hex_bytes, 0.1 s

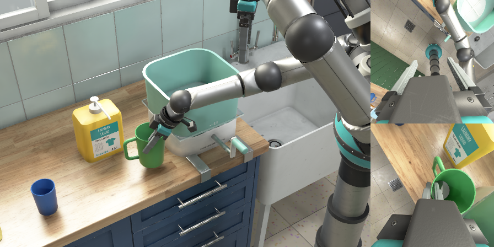R -130 1103 1233, -49 87 8, 6 -6 100, 8. L 142 662 1108, 0 100 0, 22 0 98, 80. Camera 2135, 0 63 78, 100 1 0

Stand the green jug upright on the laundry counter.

7D37FF85B800800800FEC800800800800800800000
